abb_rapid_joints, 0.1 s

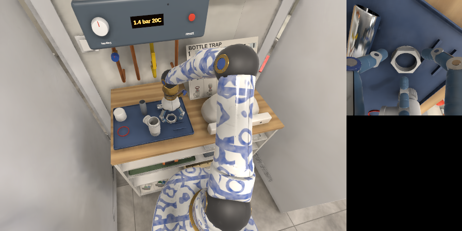R joints 15 42 34 102 -32 46 -149, 527 79 31, 0 0 -100, -100 -6 0, 66, tips 0 -41 147, 36 21 146, -35 20 147. Torso joints 497. Base. Camera 13 140 713, 60 -9 -80, -14 -99 0
MoveAbsJ [15.5,42.2,33.8,101.8,-31.8,45.6,-149.4], vmax, fine, tool0;
g_MoveTo 66.2;
Set_thumb [0.0,-40.8,146.6];
Set_index [36.4,20.9,146.4];
Set_middle [-35.1,20.3,146.6];
Set_torso [496.6];
Set_base [0.0,0.0,0.0];

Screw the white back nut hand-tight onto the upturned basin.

MoveAbsJ [15.1,43.0,33.2,102.0,-32.4,44.6,-148.8], vmax, fine, tool0;
g_MoveTo 66.4;
Set_thumb [0.0,-40.6,146.8];
Set_index [35.9,20.5,146.4];
Set_middle [-34.8,20.7,146.7];
Set_base [0.0,-0.2,0.0];
